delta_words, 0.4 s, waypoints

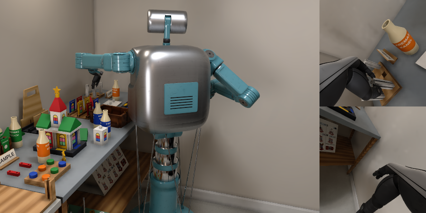R 300 664 1946, 3 100 -9, -37 9 93, 96, tips 15 -12 123, 21 106 124, 4 106 125. L -430 567 2132, -25 97 6, -26 -1 -97, 16, tips 15 -25 124, 15 -69 126, 6 -43 74. Base. Camera 664, 1 31 95, 100 -4 0

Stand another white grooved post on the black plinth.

R right 0 L down 1 close 5t500496500i500507499m500500500 B500500500
